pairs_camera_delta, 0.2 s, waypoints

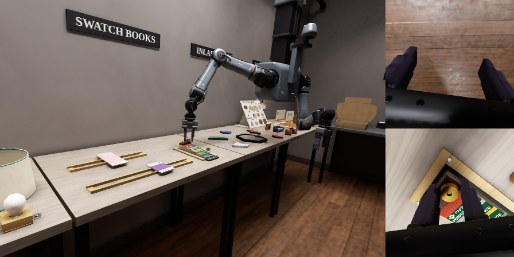R -25 67 1286, -7 98 20, 100 6 6, 34. L 807 114 1311, -6 98 20, 83 -6 55, 94. Base. Camera 382, 6 -98 -20

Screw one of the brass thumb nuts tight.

R: position x=+0 y=+0 z=+0 rotation rx=+1.7 ry=-26.4 rz=-5.4 | L: position x=+0 y=+0 z=+0
